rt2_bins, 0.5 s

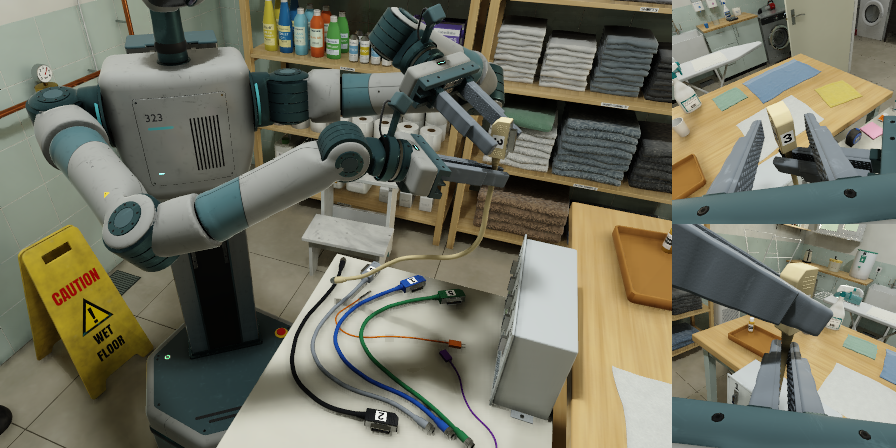R 568 475 427, 11 96 -25, 99 -10 4, 8. L 565 467 492, 85 35 -40, 38 -93 -2, 50. Camera 1144 30 821, -77 24 -59, 29 96 1

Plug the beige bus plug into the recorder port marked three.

0 128 128 128 128 128 128 255 128 128 128 128 128 128 155
